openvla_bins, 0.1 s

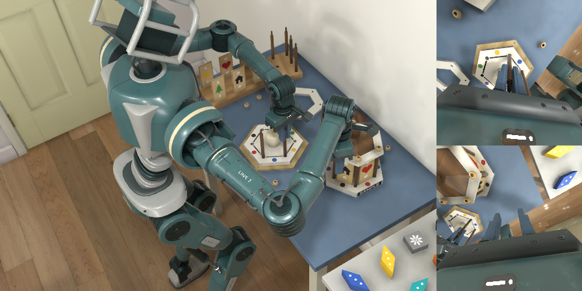R 320 49 1481, 12 66 74, 14 73 -67, 36. L 209 -31 1733, 12 66 75, -77 53 -34, 10. Base. Camera 1413, -12 -66 -74

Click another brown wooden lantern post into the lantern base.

128 128 128 128 128 128 84 128 129 130 128 128 128 0 128 128 128
